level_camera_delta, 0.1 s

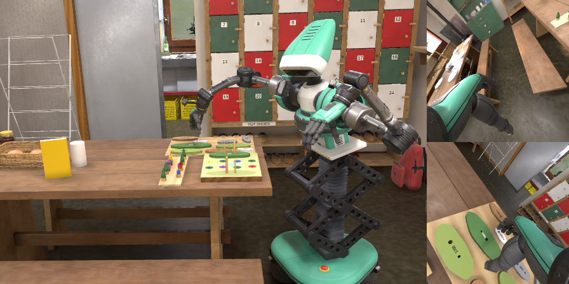R -109 578 2165, -1 100 0, -40 0 91, 80, tips 15 -1 124, 21 94 125, 4 94 125, -13 94 122, -28 95 107. L 334 408 1322, 1 100 0, 95 -1 30, 96, tips 15 12 123, 21 -106 124, 4 -106 125, -13 -107 122, -28 -104 102. Base. Camera 693, -1 29 96, 100 3 0

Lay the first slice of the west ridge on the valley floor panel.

R486520516501527501501t500500500i500500500m500500500r500500500l500501500 L500500500
